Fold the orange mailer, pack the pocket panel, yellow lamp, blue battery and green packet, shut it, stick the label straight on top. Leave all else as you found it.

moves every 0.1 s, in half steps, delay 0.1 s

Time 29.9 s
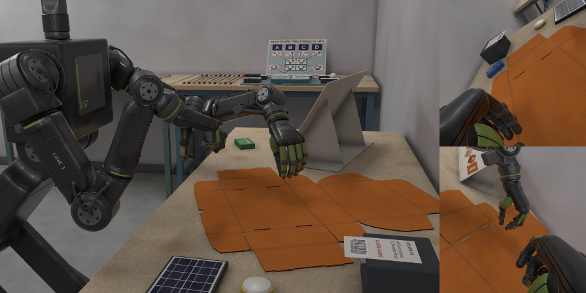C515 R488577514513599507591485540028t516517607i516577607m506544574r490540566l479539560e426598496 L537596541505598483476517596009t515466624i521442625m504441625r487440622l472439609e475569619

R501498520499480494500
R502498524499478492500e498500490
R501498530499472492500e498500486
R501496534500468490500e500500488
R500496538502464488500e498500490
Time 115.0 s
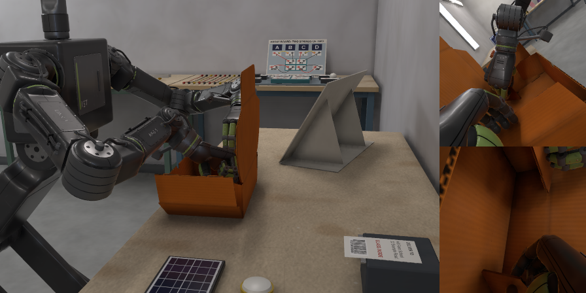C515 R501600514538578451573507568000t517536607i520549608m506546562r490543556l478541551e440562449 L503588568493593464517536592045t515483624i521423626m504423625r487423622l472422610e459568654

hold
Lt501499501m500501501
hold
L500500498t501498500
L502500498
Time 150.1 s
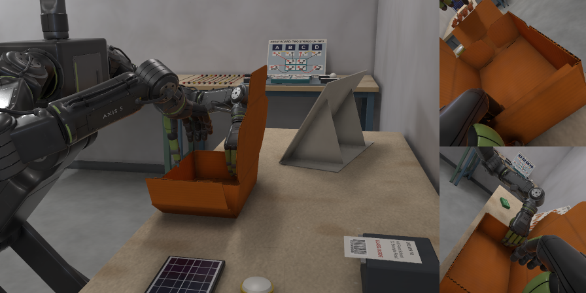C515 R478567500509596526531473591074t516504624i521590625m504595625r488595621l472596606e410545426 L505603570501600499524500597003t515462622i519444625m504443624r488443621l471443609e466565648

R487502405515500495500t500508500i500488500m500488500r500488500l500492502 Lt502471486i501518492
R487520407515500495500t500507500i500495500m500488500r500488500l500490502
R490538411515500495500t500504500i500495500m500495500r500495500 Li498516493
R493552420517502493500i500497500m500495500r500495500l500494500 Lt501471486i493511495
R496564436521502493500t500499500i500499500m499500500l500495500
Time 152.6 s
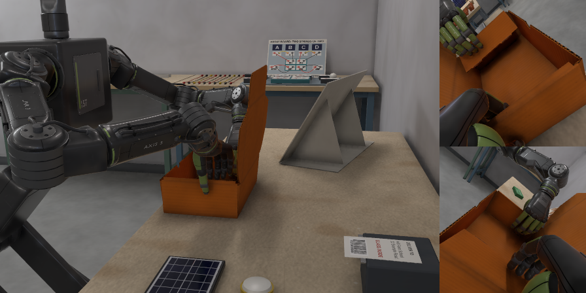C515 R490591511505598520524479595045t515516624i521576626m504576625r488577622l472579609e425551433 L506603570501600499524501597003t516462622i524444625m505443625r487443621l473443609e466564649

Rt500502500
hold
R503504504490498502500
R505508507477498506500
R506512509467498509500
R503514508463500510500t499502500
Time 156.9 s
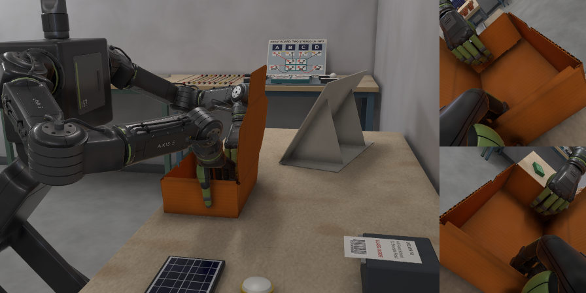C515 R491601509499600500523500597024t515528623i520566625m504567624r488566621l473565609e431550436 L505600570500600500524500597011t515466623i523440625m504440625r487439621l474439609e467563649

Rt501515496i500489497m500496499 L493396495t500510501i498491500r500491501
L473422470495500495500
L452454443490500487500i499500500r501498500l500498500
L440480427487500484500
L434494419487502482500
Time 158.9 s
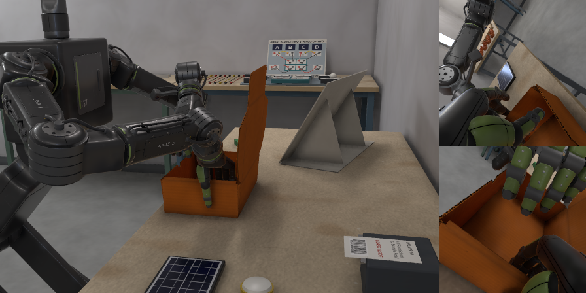C515 R491601509500600500523500597021t515529623i521565625m504566624r488565621l472563609e431550436 L479577534527594480526513596045t569436604i525374612m504379625r486393621l467408607e473565635

Lt489482486i501494494m500489491r499491493l498489492
Lt495497499i500517511m500502501r500503502l500496497
Lt498510512i497568515m500549518r501524515l501509507
Lt493522521i494594483m501597498r505576511l506545515
L498498502t482531523i495572450m501594456r507597472l514577491
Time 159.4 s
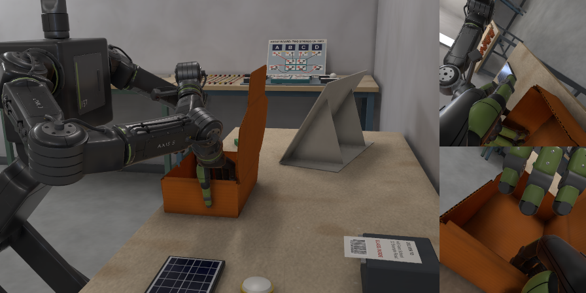C515 R491601509500600500523500597021t515529623i521565625m504566624r488565621l472563609e431550436 L479577534527594480526513596008t559400578i526387616m504367618r483367608l462383592e473565635

Lt477523515i497528450m500553442r505570441l515568460
Lt484516508l514533453
Lt494507501l504504472
Lt499504501i500500498m500500494
L497500496t499502500m500499495r500500498l500499497
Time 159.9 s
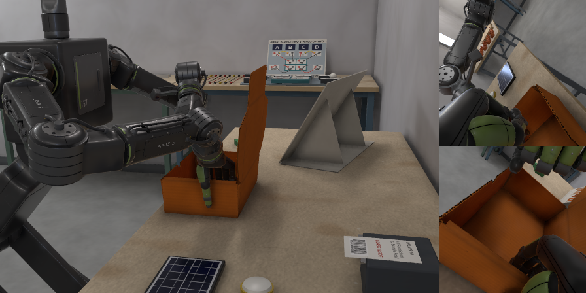C515 R491601509500600500523500597021t515529623i521565625m504566624r488565621l472563609e431550436 L479577534527594479526513596000t536433602i520458564m506460569r490463561l478464558e473565635

L491504471
L484508442l500500499
L480510428500502500500
L481514430
L484528442
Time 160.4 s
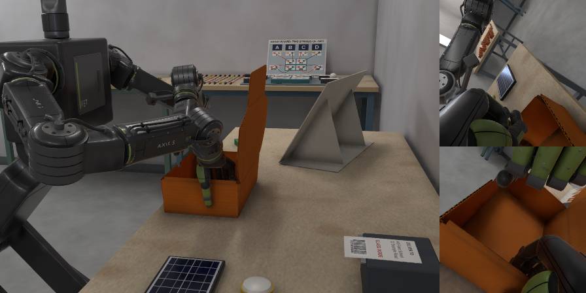C515 R491601509500600500523500597021t515529623i521565625m504565624r488565621l472563609e431550436 L476579524526594480527513595000t535435602i520458563m506459564r490463559l478463555e475567624

L487542458
L491540481
L496530499
L499526504
L501524504
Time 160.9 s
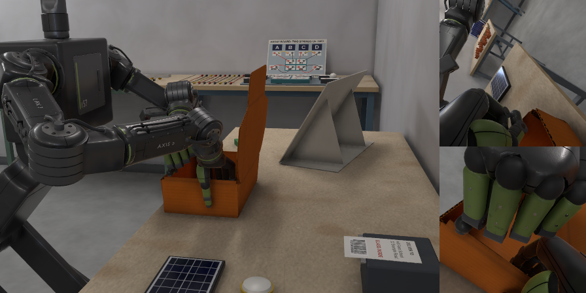C515 R491601509500600500523500597021t515530623i521565625m504565624r488565621l472563609e431550436 L474588514526594480527513595000t535435602i520458563m506459564r490463559l478463555e473572616

L498520502
Lt500503504
Lt500504505
hold
L499514504t500505507
R498504500 L499518504
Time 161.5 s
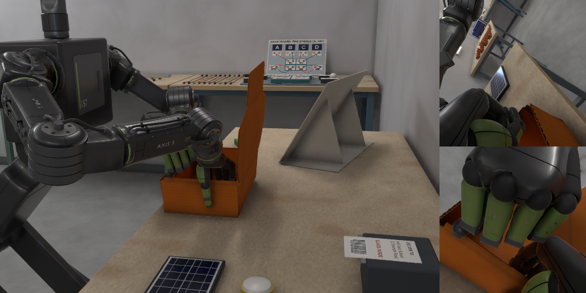C515 R491601509500600500523500597020t514530623i521564625m504565624r488565621l472563609e431550436 L474590514525594478527515595000t534432597i520458563m506459564r490463559l478463555e472573617

R498508498 L499522506t500506508
R495512497 L499524506t500507509
R497516496t502515496i499489497m501496499r500499500l500499500 L499526506
R497516494 L501526506t500508510
R497514496500500500500m500497500l500499500 Lt500509511
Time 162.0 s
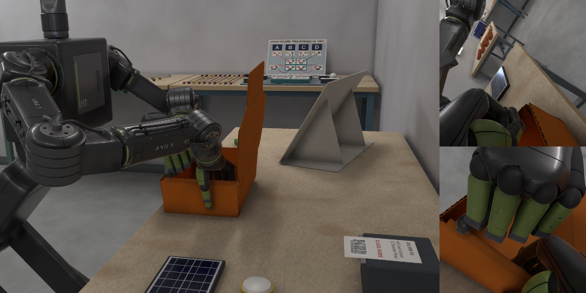C515 R490603508500600500523500597014t514532623i521561624m504562623r488564621l472563609e430551436 L474591514525594477527516595000t534431596i520457563m506459564r490463559l478463555e471574618

R498512498t502512497i500494498l500498500 Lt500510512
R498510500t502511497i500495498r500499500 Lt500510513
Rm500499500l500498500 Lt500511513
R498506502i500494498 Lt500512514
Rt501511497 Lt500513515
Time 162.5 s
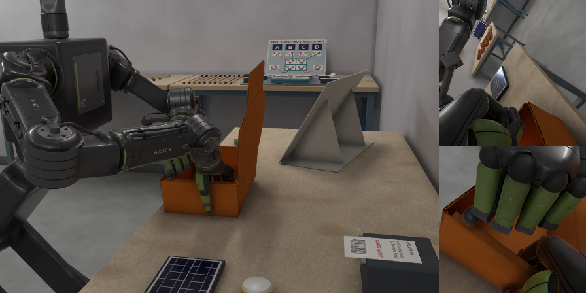C515 R490604507500600500523500597006t515537622i521556623m504559623r488563621l472560609e429552436 L474591515525594477527516595000t534431597i520457563m506459564r490463559l478463555e471574619

Rl500499500 Lt500514515
Ri499493498m500499500 Lt500515516
R498506502t503521491i499488496m500496499r500498500 L501524504
R498508502t504527488i499485494m500494498r500497499 L501528506t500516515
R498510502t504528487i499484493m500494498l500499500 L501532506t500517515
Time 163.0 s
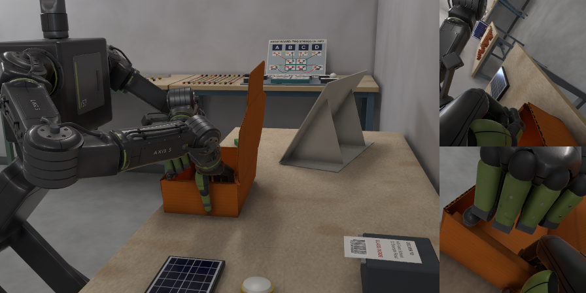C515 R490605507500600500523500597004t515537622i521556623m504558623r488562621l472559609e429552436 L474591515525594477527516595000t534432599i520457563m506459564r490463559l478463555e471574619

R498512500t504528487i499483493r500498500 Lt500517516
Rm501494498l500498500 Lt500518517
Rr500499500 Lt501519517
R500512498r500498500 Lt501520517
hold
Lt501521517
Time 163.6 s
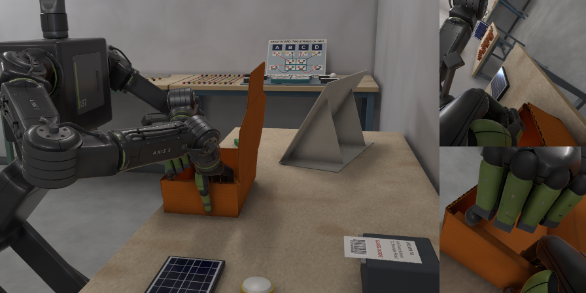C515 R490605507500600501523499597004t514538622i519556624m505557624r488559620l472557610e429552436 L474591515524594476527517595000t534432598i520457563m506459564r490463559l478463555e471574619

Rm500493496r500498499l501499499
Lt501522518
hold
Rt504526488m500493497l500499500 Lt502523518
R500508498t502513495i501492497m500497499r500499500
R500504498t500499500i500501500m500501500r500501500l500501500 Lt502524518
R500500498t500498500i500502500m500502500r500503500l500502500
R500494498t500497500i499503500m500503500r500503500l500503500 L501530504t502524519
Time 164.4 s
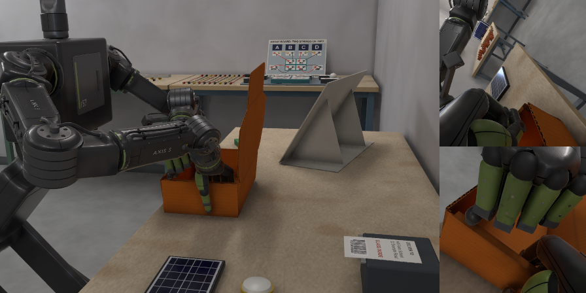C515 R490605507500600500523500597007t514536623i519558624m504558624r488559620l472558609e429552436 L474591515524594476527517595000t534433599i520458563m506459564r490463559l478463555e471574619

R500492498l500503500 Lt502525519
hold
Rm500499500
Rm500499500 Lt502525518
hold
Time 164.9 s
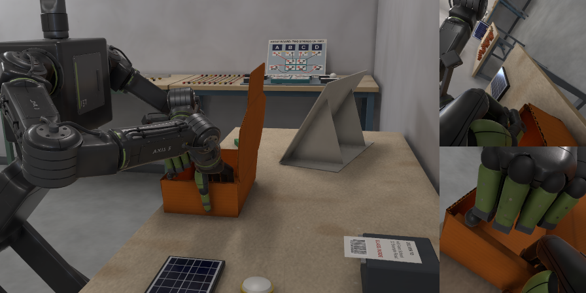C515 R490604507500600500523500597011t514534622i518560624m504560624r488561620l472561609e429551436 L474591515524594476527517595000t534433599i520458563m506459564r490463559l478463555e471574619

Rt501500502i503499501m500498501r500497501l500495500
hold
Rt501501501i502498501m500502501r500497501l500495500
Rt500504500i500496500r500495500l501500500
Rt500504500i500496500r500495500
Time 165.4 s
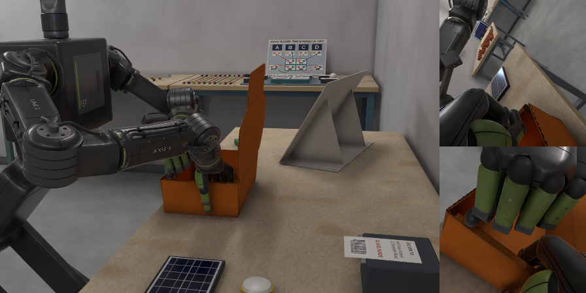C515 R490604507500600500523500597010t515535624i521559625m504560625r488559622l472557609e429551436 L474591515524594476527517595000t534434599i520458563m506459564r490463559l478463555e471574619

Rt500504500i500499500r500500499
Rt501511496i500494498m500497499r500497499l500499500
Rt503524489i499487494m500493497r501495498
Rt505534482i499480491m500490496r501494498l500498499
Rr501493497l500497499
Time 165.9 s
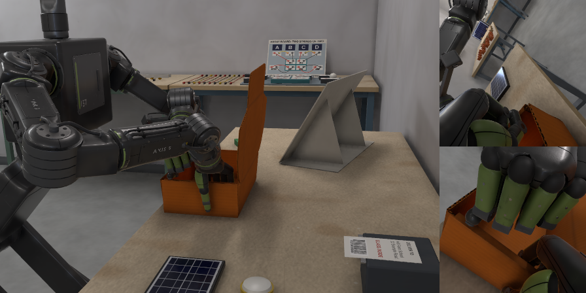C515 R490604507500600500523500597004t515538624i521557625m504558624r487558622l473558609e429551436 L474591515524594476527517595000t534434600i520458563m506459564r490463559l478463555e471574619

Ri498480491
Rl500498500
Rt503534482 Lt502523517
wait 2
R498504500i493480491l500498499
R498506500 L501530506
R498510500
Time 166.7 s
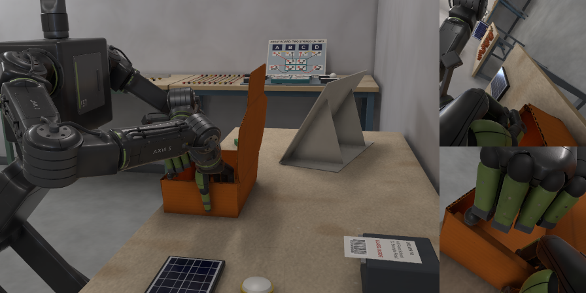C515 R490604507500600500523500597003t516538624i525556625m504557624r488557622l473556609e429551436 L474591515524594476527517595000t534434600i520458563m506459564r490463559l478463555e471574619

R500514500 Lt502523517
R500516500
R500518500i496480490l502498500
R500520500
Lt503522516
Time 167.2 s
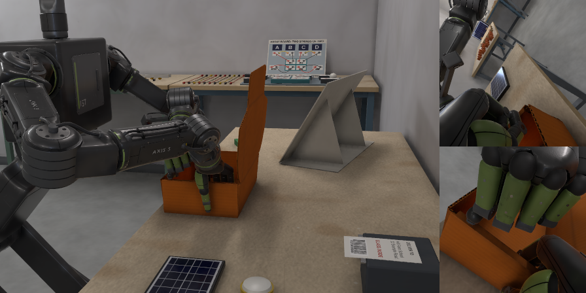C515 R490604507501600500522499597003t515538624i523556625m504557624r487557621l474557609e429552436 L473591515525594476527517595000t533435600i520458563m506459564r490463559l478463555e471574619

Rt505534482i497482492r501496498l499499499
hold
Lt503521516
hold
R500518500t503526488i498486494m500495498r500497499l500499500 Lt504521516
R500516500t501509497i499495498m500498499r500499500
R500512500t500499500i500501500m500501500r500501500l500501500 L503530504
R500504500t500497500i500503500m500503500r500503500l500502500 Lt504521515
R500488500t500496500i500505500m500505500r500505500 Lt504520515
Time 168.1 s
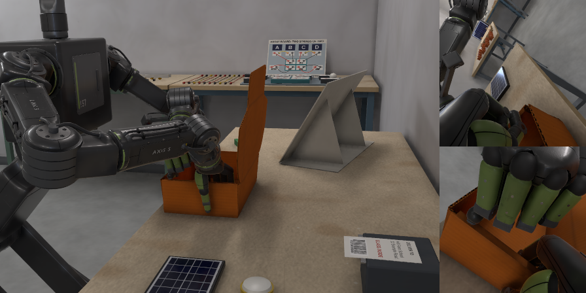C515 R490604507500600500522500597006t515537624i522557625m504558623r488558621l473557609e429552436 L474591515525594476527517595000t534435600i520458563m506459564r490463559l478463555e471574619

R500446500t500485500i500514500m500514501r500514500l500512500e505472493
R498410500i499512500m500511501r500510500 L501528506
R498392500t500491500m500507501r500508500l500510500
R498398500i499502500l500506500 Lt503520516
R498436500
